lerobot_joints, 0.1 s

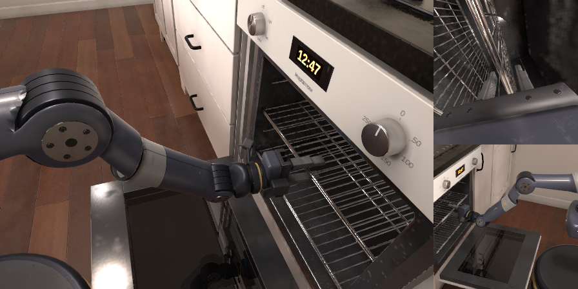R joints -11 103 33 -154 50 -108, 845 77 225, 99 -15 2, -2 1 100, 40. Torso joints 317. Camera 508 -235 695, 23 68 -70, 95 -32 0
{"j1.pos": -11.1, "j2.pos": 102.9, "j3.pos": 33.0, "j4.pos": -153.5, "j5.pos": 50.2, "j6.pos": -108.2, "grip.pos": 36, "t1.pos": 316.8}

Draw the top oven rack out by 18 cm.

{"j1.pos": -11.0, "j2.pos": 103.5, "j3.pos": 31.0, "j4.pos": -153.3, "j5.pos": 49.0, "j6.pos": -108.8, "grip.pos": 36, "t1.pos": 316.8}
